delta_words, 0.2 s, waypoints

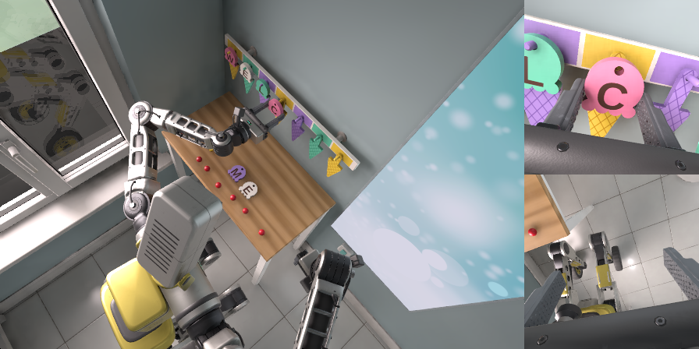R 198 891 121, 0 100 0, 54 0 -84, 110. L 111 899 656, 77 1 64, 64 0 -77, 57. Base. Camera 1178, 7 90 43, 100 -8 0

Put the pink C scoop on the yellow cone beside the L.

L right 4 away 3 close 10 B500500500
